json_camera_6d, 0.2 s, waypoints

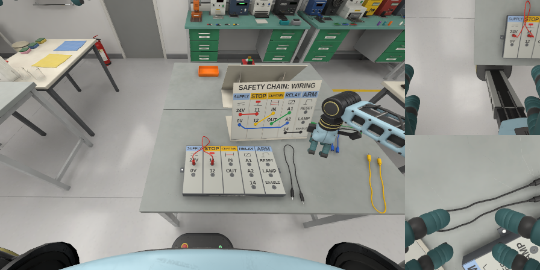R 456 57 609, 19 67 72, -50 70 -52, 36, tips 19 -26 110, 19 27 111, -19 26 110, -19 -26 110. L -271 -238 250, 0 61 80, 100 0 0, 112, tips 19 66 131, 19 -66 131, -19 -66 131, -19 66 131. Base. Head 0 53. Camera 1523, 0 -60 -80
{"right": {"position": [0.456, 0.057, 0.609], "rotation": [0.848, 0.256, -0.465, -0.496, 0.696, -0.520], "gripper": 0.036, "thumb": [0.019, -0.026, 0.110], "index": [0.019, 0.027, 0.111], "middle": [-0.019, 0.026, 0.110], "ring": [-0.019, -0.026, 0.110]}, "left": {"position": [-0.271, -0.238, 0.250], "rotation": [0.001, -0.796, 0.605, 1.000, 0.000, -0.002], "gripper": 0.112, "thumb": [0.019, 0.066, 0.131], "index": [0.019, -0.066, 0.131], "middle": [-0.019, -0.066, 0.131], "ring": [-0.019, 0.066, 0.131]}, "base": [0.000, 0.000, 0.000], "head": [0.001, 0.919]}

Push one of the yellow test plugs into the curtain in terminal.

{"right": {"position": [0.498, 0.075, 0.610], "rotation": [0.642, 0.541, -0.543, -0.763, 0.521, -0.383], "gripper": 0.036, "thumb": [0.019, -0.027, 0.111], "index": [0.019, 0.028, 0.111], "middle": [-0.019, 0.027, 0.110], "ring": [-0.019, -0.027, 0.110]}, "left": {"position": [-0.271, -0.238, 0.250], "rotation": [0.001, -0.795, 0.606, 1.000, -0.001, -0.002], "gripper": 0.112, "thumb": [0.019, 0.066, 0.131], "index": [0.019, -0.066, 0.131], "middle": [-0.019, -0.066, 0.131], "ring": [-0.019, 0.066, 0.131]}, "base": [0.000, 0.000, 0.000], "head": [0.001, 0.919]}
